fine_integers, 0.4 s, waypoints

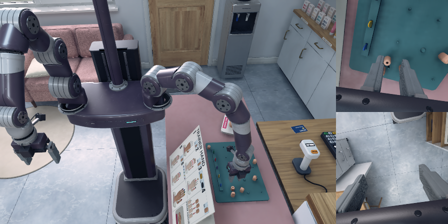R 343 -230 409, 0 0 -100, 0 100 0, 94. L 280 541 82, -1 -1 -100, -12 99 0, 30. Base. Camera 834 220 1105, -71 1 -70, 4 100 -3
34319,-23001,40880,2,-31397,19,9400,28032,54078,8226,1936,-31244,69,3039,0,0,0

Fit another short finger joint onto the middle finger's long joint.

34271,-23013,40885,0,-31403,-4,9400,29907,53727,6130,2136,-31331,46,3039,0,5,-1
